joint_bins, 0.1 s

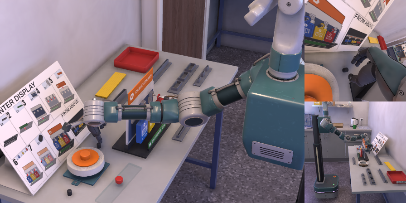R joints 50 -1 -39 51 -14 -94 67, 676 -93 834, -13 -21 -97, 72 -70 5, 30, tips 15 25 125, 24 69 126, 6 70 126, -10 41 66, -22 39 59. Torso joints 722. Base. Camera -71 1083 1893, 34 -76 -55, -91 -41 0

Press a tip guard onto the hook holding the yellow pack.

128 128 127 127 128 129 129 79 128 128 128 128 128 128 128 128 128 128 128 128 128 128 128 129 128 128 128
